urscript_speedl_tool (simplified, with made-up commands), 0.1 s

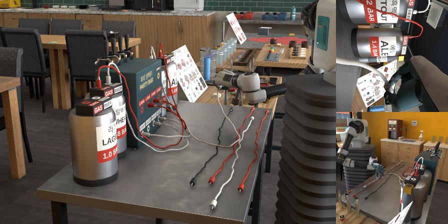R 239 481 1930, -2 50 87, -89 -40 21, 4, tips 14 33 124, 16 59 125, 7 45 63, -10 43 56, -22 42 51. Base. Camera 630, 0 30 95, 100 0 0

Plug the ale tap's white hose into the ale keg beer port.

speedl(in_tool([-0.090, 0.245, 0.072, -0.08, 0.06, 0.85]), a=5)
rq_move(255)
set_thumb([0.004, 0.021, -0.010])
set_index([0.006, -0.017, -0.011])
set_middle([0.000, 0.000, 0.000])
set_ring([0.000, 0.000, 0.000])
set_little([0.000, 0.000, 0.000])
set_base([0.000, 0.000, 0.00])
